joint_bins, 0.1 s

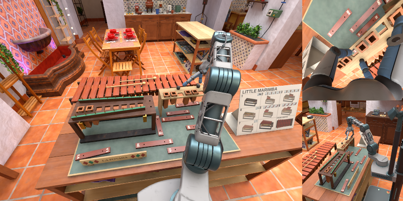R joints 24 1 25 61 2 94 -28, 596 -254 270, 0 1 -100, 100 0 0, 42, tips 0 -16 158, 126 0 136, 0 45 157, -126 0 136. Torso joints 585. Base. Head -8 43. Camera 22 152 723, 73 -10 -68, -14 -99 0

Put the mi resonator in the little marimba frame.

133 129 141 106 127 135 122 67 128 128 128 128 128 128 128 128 128 128 128 128 128 128 128 128 128 128
